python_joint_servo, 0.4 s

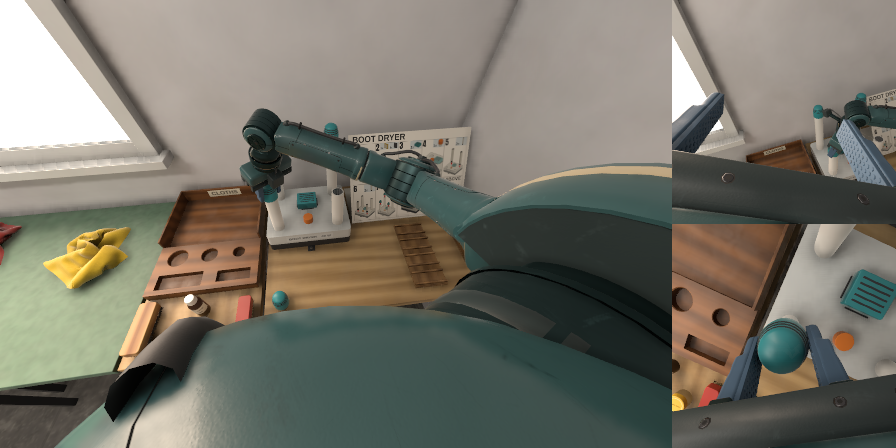R joints 60 24 -57 84 50 -90 -147, 578 -124 1001, 29 7 -95, 22 -98 0, 42. L joints 69 39 -12 133 -115 88 9, 423 144 1418, 80 -57 -18, -59 -71 -38, 110. Torso joints 494. Base. Head -32 50. Camera 94 -40 1417, 54 -33 -77, -52 -85 0
right.servo_j([1.046, 0.422, -0.988, 1.457, 0.872, -1.573, -2.564])
right.gripper.move(0.042)
left.servo_j([1.207, 0.674, -0.211, 2.321, -2.004, 1.532, 0.165])
left.gripper.move(0.110)
torso.move(0.494)
base.move(0.000, 0.000, 0.000)
head.move(-0.552, 0.880)

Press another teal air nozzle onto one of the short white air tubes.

right.servo_j([1.030, 0.422, -0.996, 1.446, 0.862, -1.549, -2.568])
right.gripper.move(0.033)
left.servo_j([1.205, 0.673, -0.212, 2.318, -2.006, 1.530, 0.163])
